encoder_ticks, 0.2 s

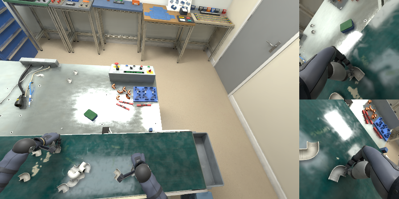R joints 43 38 -42 92 45 -80 18, 578 -234 151, -21 -8 -97, 94 26 -22, 0, tips 15 40 125, 17 54 126, 6 43 74, -10 40 66, -22 39 59. L joints 63 25 -54 52 52 -68 7, 701 246 151, -21 7 -97, -96 19 22, 0, tips 15 -39 124, 16 -55 125, 6 -44 74, -10 -40 66, -21 -39 60. Torso joints 760. Base. Camera 492 -205 1011, 55 -13 -83, -4 -99 13
2534,2480,1571,3095,2563,1132,2254,0,15,40,125,17,54,126,6,43,74,-10,40,66,-22,39,59,2760,2336,1436,2645,2641,1272,2131,0,15,-39,124,16,-55,125,6,-44,74,-10,-40,66,-21,-39,60,760,0,0,2048

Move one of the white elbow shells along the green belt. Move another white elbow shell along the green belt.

2539,2481,1572,3099,2566,1125,2255,0,16,45,123,17,48,124,6,43,71,-10,40,63,-21,39,57,2764,2338,1437,2654,2641,1262,2134,0,15,-43,124,16,-51,125,6,-44,74,-10,-40,67,-21,-39,60,760,0,0,2048
